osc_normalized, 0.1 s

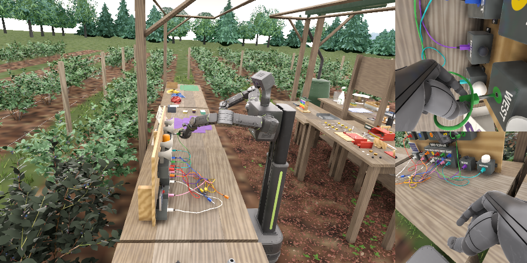R 275 -372 1021, -36 66 -66, 93 33 -17, 11, tips 13 22 104, 13 56 105, 6 36 63, -8 34 56, -18 33 50. L 647 -63 1036, 67 -71 -22, 15 -17 97, 2, tips 12 -29 105, 13 -49 105, 6 -38 53, -8 -36 47, -18 -35 43. Base. Camera 650 1736 1739, -7 -93 -35, -100 6 5

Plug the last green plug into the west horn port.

[0.000, 0.000, 0.000, 0.000, 0.000, 0.000, 0.72, 0.000, 0.000, 0.000, 0.000, 0.000, 0.000, 0.000, 0.000, 0.000, 0.000, 0.000, 0.000, 0.000, 0.000, 0.000, 0.009, -0.004, -0.003, 0.000, 0.000, 0.000, 1.00, 0.000, 0.000, 0.000, 0.000, 0.000, 0.000, 0.000, 0.000, 0.000, 0.000, 0.000, 0.000, 0.000, 0.000, 0.000, 0.000, 0.000, 0.000]
